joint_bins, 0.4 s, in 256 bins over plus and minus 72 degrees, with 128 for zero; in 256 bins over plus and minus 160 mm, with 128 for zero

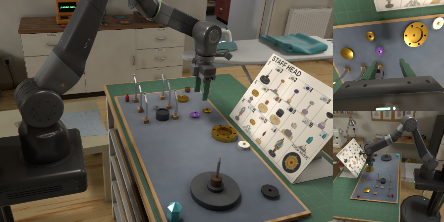R joints -14 42 73 0 66 14, 616 74 1002, -1 -1 -100, 0 -100 1, 60. Torso joints 490. Base. Camera 146 -908 1539, 28 82 -50, 95 -30 4

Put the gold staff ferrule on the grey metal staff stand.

122 146 111 128 126 134 140 128 128 128 128
